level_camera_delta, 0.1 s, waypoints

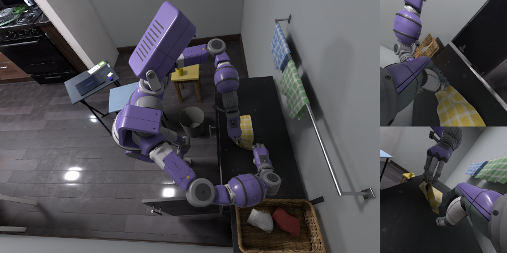R 199 896 357, 2 90 44, 4 -44 90, 34, tips 15 22 125, 21 71 125, 4 71 125, -12 72 122. L 107 868 443, 19 98 -1, 4 0 100, 0, tips 12 -43 125, 22 -46 124, 4 -51 126, -13 -47 122. Base. Camera 1750, -13 84 52, 99 15 0

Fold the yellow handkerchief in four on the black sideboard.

R498500502503508505515t500492500i500508500m500508500r500508500 L500499500497500499500t508459476i497520489m501515492r500500500 B500500500
